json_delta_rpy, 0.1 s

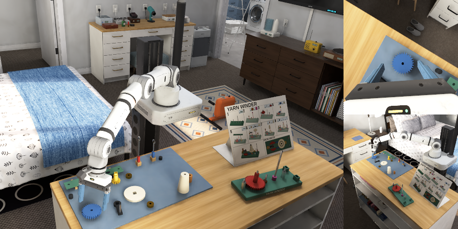R 552 -643 930, 15 -21 -97, -82 -57 0, 93. Base. Camera 1436 -959 1811, -71 52 -47, 56 83 8

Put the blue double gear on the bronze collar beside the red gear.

{"arm": {"position": {"x": -1.1, "y": -1.2, "z": -3.1}}}
